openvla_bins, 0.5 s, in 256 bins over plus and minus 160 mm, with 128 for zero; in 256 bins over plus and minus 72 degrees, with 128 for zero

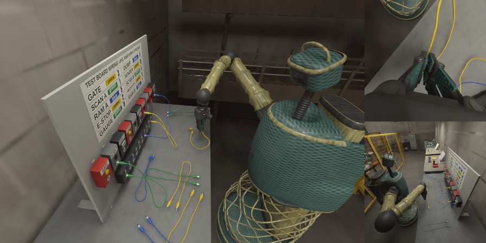R 119 40 1181, -2 82 58, -93 19 -31, 3. Base. Camera 831, 2 -81 -58

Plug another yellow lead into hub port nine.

138 113 176 128 143 139 0 128 128 128
